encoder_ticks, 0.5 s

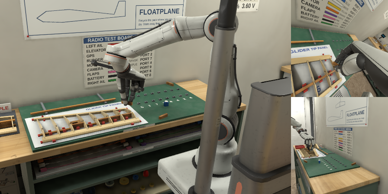R joints -39 1 116 -66 83 84, 496 175 101, 1 -3 -100, 63 -78 3, 6, tips 21 52 177, 34 79 178, 9 79 178, -14 59 84, -31 58 76. Torso joints 427. Camera -654 720 669, 80 -45 -40, -47 -88 4
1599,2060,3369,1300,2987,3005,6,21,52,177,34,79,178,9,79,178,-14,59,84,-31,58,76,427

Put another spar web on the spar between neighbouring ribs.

1545,2041,3388,1330,2850,2925,0,22,59,175,33,75,177,8,75,176,-15,59,84,-31,58,76,427
